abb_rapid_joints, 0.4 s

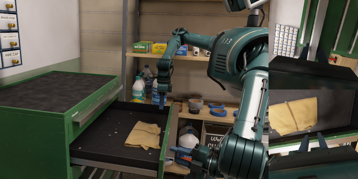R joints 103 44 -123 126 -97 66 -100, 346 -169 885, 0 0 -100, 1 -100 0, 30. L joints 30 55 -122 116 -88 -86 34, 274 172 823, 94 -34 0, 0 0 -100, 28. Torso joints 404. Base. Camera 289 932 1265, 17 -95 -26, -98 -19 3
T_ROB_R: MoveAbsJ [102.6,44.3,-122.6,125.6,-96.7,65.7,-100.3], vmax, fine, tool0;
T_ROB_R: g_MoveTo 30.0;
T_ROB_L: MoveAbsJ [30.5,54.5,-121.7,115.7,-88.4,-86.3,34.2], vmax, fine, tool0;
T_ROB_L: g_MoveTo 28.1;
Set_torso [403.9];
Set_base [0.0,0.0,0.0];

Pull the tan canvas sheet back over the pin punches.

T_ROB_R: MoveAbsJ [102.6,44.3,-122.6,125.7,-96.8,65.7,-100.3], vmax, fine, tool0;
T_ROB_L: MoveAbsJ [30.5,55.6,-121.9,115.7,-89.0,-86.4,35.1], vmax, fine, tool0;
T_ROB_L: g_MoveTo 39.8;
Set_base [0.3,0.0,0.0];
